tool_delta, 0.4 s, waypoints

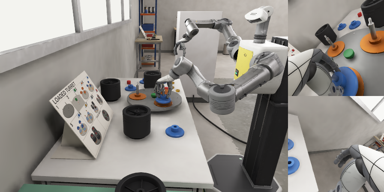R 304 336 1768, 0 100 0, -58 0 81, 72, tips 11 7 134, 26 95 135, 7 94 135, -11 43 71. L 116 471 1161, -1 100 0, 91 1 -42, 33, tips 14 -25 134, 26 -74 136, 7 -73 136, -11 -46 60. Base. Camera 568, 0 38 93, 100 0 0

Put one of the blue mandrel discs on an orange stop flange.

R578534531500500501501t500500500i500500500m500500500r500500500 L501499473500500500504t500503500i500497500m500497500r500501501 B500500500
